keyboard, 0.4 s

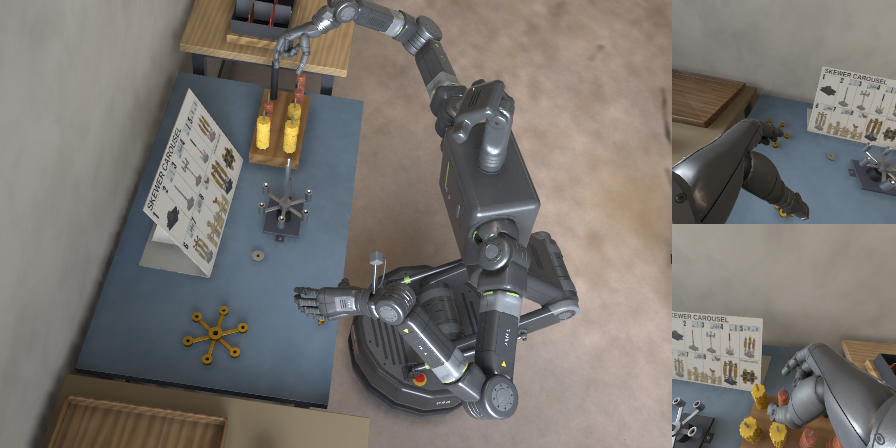R 17 1324 1470, -16 81 -56, -96 0 28, 30, tips 15 16 124, 15 77 126, 6 44 74, -10 40 66, -22 39 59. L 128 1410 821, -22 72 66, 95 0 32, 96, tips 15 12 123, 21 -106 124, 4 -106 125, -13 -107 122, -28 -104 102. Base. Camera 1626, 9 81 58, 99 -11 0

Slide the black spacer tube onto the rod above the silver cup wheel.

B -12 6 -11.2
